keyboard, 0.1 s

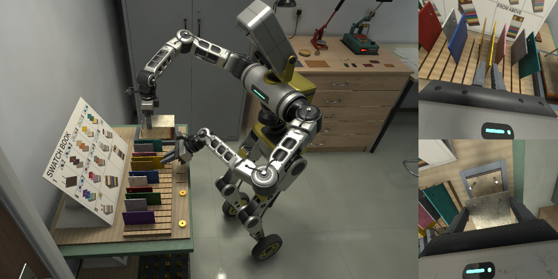R -228 797 1051, 0 100 0, -9 0 100, 89. L -143 833 834, -82 57 -7, -9 0 100, 14. Base. Camera 915, 3 65 76, 100 -5 0

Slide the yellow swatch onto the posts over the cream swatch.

R> x14 L> a2 f1
